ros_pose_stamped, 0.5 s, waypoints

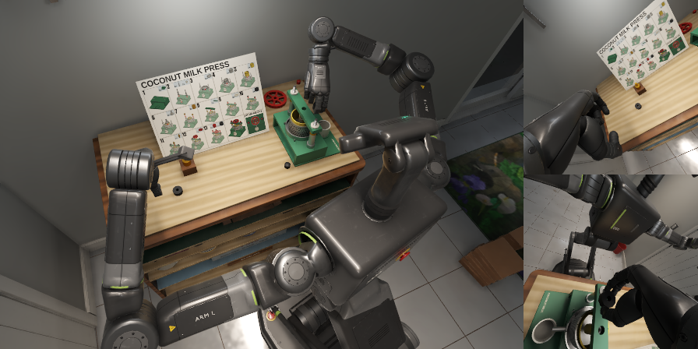R 402 -189 249, 1 0 -100, -82 58 -1, 25, tips 15 25 124, 24 65 126, 6 65 125, -10 43 56, -22 42 51. L 373 369 319, -1 0 -100, -98 18 1, 21, tips 17 -22 107, 17 -72 108, 6 -43 74, -10 -40 66, -22 -39 60. Base. Camera -113 398 977, 45 -32 -83, -57 -82 1
right_pose: {position: {x: 0.4022, y: -0.1892, z: 0.2485}, orientation: {x: -0.460, y: 0.888, z: -0.003, w: 0.002}}
right_gripper: {position: 0.0254}
right_thumb: {thumb_x: 0.0146, thumb_y: 0.0248, thumb_z: 0.1244}
right_index: {index_x: 0.0238, index_y: 0.0653, index_z: 0.1258}
right_middle: {middle_x: 0.0059, middle_y: 0.0651, middle_z: 0.1253}
right_ring: {ring_x: -0.0100, ring_y: 0.0427, ring_z: 0.0559}
right_little: {little_x: -0.0218, little_y: 0.0418, little_z: 0.0505}
left_pose: {position: {x: 0.3735, y: 0.3694, z: 0.3194}, orientation: {x: 0.639, y: -0.769, z: -0.002, w: 0.002}}
left_gripper: {position: 0.0206}
left_thumb: {thumb_x: 0.0166, thumb_y: -0.0219, thumb_z: 0.1068}
left_index: {index_x: 0.0167, index_y: -0.0717, index_z: 0.1078}
left_middle: {middle_x: 0.0062, middle_y: -0.0433, middle_z: 0.0740}
left_ring: {ring_x: -0.0100, ring_y: -0.0398, ring_z: 0.0659}
left_little: {little_x: -0.0216, little_y: -0.0386, little_z: 0.0598}
base: {forward: 0.0000, left: 0.0000, turn_left: 0.000}

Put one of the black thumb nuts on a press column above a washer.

right_pose: {position: {x: 0.3748, y: -0.1655, z: 0.2465}, orientation: {x: -0.485, y: 0.875, z: -0.003, w: 0.001}}
right_gripper: {position: 0.0109}
right_thumb: {thumb_x: 0.0173, thumb_y: 0.0466, thumb_z: 0.1183}
right_index: {index_x: 0.0224, index_y: 0.0536, index_z: 0.1223}
right_middle: {middle_x: 0.0061, middle_y: 0.0561, middle_z: 0.1222}
right_ring: {ring_x: -0.0101, ring_y: 0.0429, ring_z: 0.0556}
right_little: {little_x: -0.0213, little_y: 0.0414, little_z: 0.0511}
left_pose: {position: {x: 0.3725, y: 0.3687, z: 0.3197}, orientation: {x: 0.638, y: -0.770, z: 0.003, w: 0.005}}
left_gripper: {position: 0.0214}
left_thumb: {thumb_x: 0.0166, thumb_y: -0.0220, thumb_z: 0.1068}
left_index: {index_x: 0.0170, index_y: -0.0720, index_z: 0.1079}
left_middle: {middle_x: 0.0063, middle_y: -0.0433, middle_z: 0.0741}
left_ring: {ring_x: -0.0101, ring_y: -0.0398, ring_z: 0.0658}
left_little: {little_x: -0.0213, little_y: -0.0386, little_z: 0.0599}
base: {forward: 0.0000, left: -0.0007, turn_left: 0.000}
